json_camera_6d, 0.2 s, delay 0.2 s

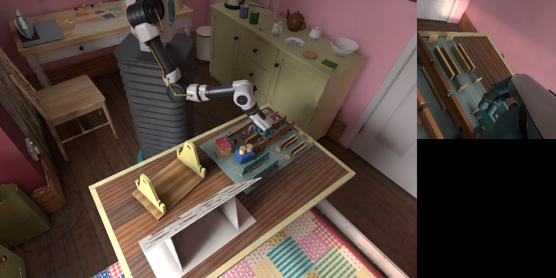R 241 -25 1155, -1 66 75, 92 30 -25, 25, tips 15 27 124, 24 67 126, 6 67 126, -10 40 66, -22 39 59. Base. Camera 966, 3 -67 -74
{"arm": {"position": [0.241, -0.025, 1.155], "rotation": [0.393, -0.686, 0.613, 0.920, 0.302, -0.251], "gripper": 0.025, "thumb": [0.015, 0.027, 0.124], "index": [0.024, 0.067, 0.126], "middle": [0.006, 0.067, 0.126], "ring": [-0.010, 0.040, 0.066], "little": [-0.022, 0.039, 0.059]}, "base": [0.000, 0.000, 0.000]}

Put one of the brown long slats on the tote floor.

{"arm": {"position": [0.298, -0.042, 1.199], "rotation": [0.662, -0.543, 0.516, 0.749, 0.500, -0.435], "gripper": 0.025, "thumb": [0.015, 0.027, 0.124], "index": [0.023, 0.067, 0.126], "middle": [0.006, 0.067, 0.126], "ring": [-0.010, 0.040, 0.066], "little": [-0.021, 0.039, 0.059]}, "base": [0.000, 0.000, 0.000]}
